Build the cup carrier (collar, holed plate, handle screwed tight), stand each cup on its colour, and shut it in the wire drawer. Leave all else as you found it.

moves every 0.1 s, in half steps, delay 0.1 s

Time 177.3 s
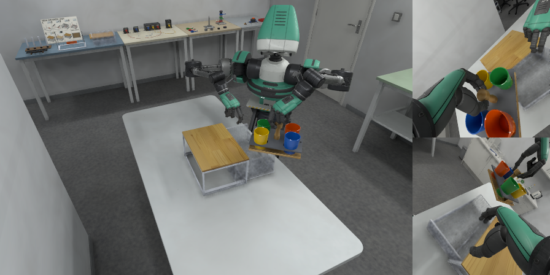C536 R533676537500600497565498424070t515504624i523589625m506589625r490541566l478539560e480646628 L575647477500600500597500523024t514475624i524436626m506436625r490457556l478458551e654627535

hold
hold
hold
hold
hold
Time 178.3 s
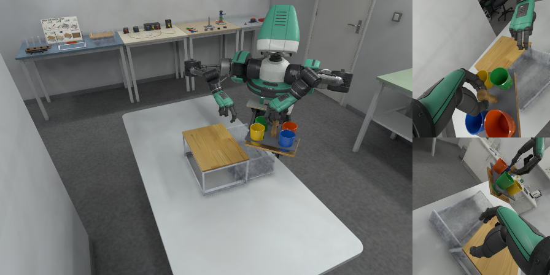C536 R520676542500600497565498424070t515504624i523589625m506589625r490541566l478539560e478648637 L571647485500600500600500504024t514475624i524436626m506436625r490457556l478458551e653628534

R430498531 L473496560500538500500
R446500524 L474498558500536500500t503479494
R463500518 L474496557502536501500e480498501
R481498510 L474496557502538501500e478500502
R494498504 L474496557500538500500e474502501
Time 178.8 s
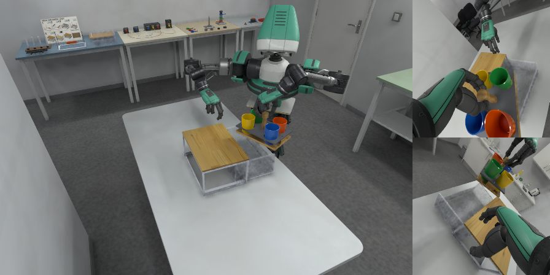C536 R508676548500600497565498424070t515504624i523589625m506589625r490541566l478539560e477649645 L563647502500600500594500466024t514475624i524436626m506436625r490457556l478458551e649628534

L474500557500536500500e474502501
L475502555500534500500e474504501
L477512549500530500500e480506501
L482522542502526501500
L485536533502520501500
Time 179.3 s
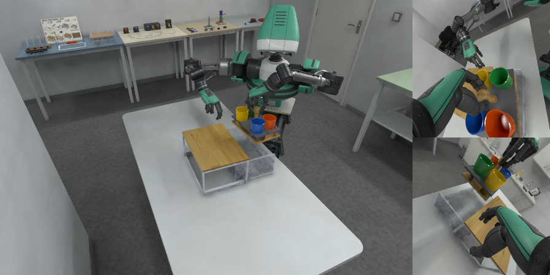C536 R507676548500600498565498424070t515504624i523589625m506589625r490541566l478539560e477649645 L557651514500600500582500443024t515475624i524436626m506436625r490457556l478458551e643630534

L491548524500516500500
L494562515500510500500
L497572507
L499574502e515530493
L502568501500500500500e513522494
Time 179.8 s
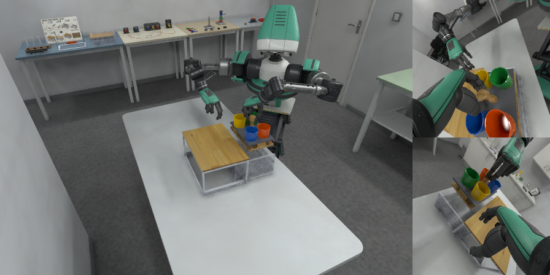C536 R508676548500600498565498424070t515504624i523589625m506589625r490541566l478539560e477649645 L555668517500600500578500437024t515475624i524436626m506436625r490457556l478458551e645639532

L501552503
L501544503
L500516500
hold
hold
